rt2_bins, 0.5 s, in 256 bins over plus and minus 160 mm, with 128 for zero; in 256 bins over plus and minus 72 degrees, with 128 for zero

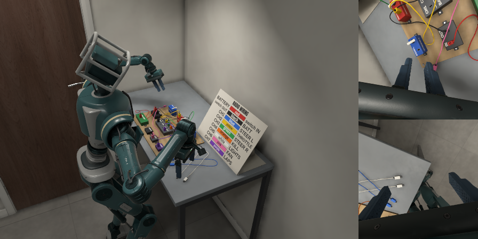R 260 -417 205, -1 1 -100, -81 -58 0, 110. L 444 303 187, 31 -31 -90, -65 62 -44, 25. Base. Camera -169 -1259 1109, 35 74 -57, 90 -43 -1

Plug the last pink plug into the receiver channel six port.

0 128 128 128 128 128 128 0 143 170 79 179 119 94 198 128 128 128
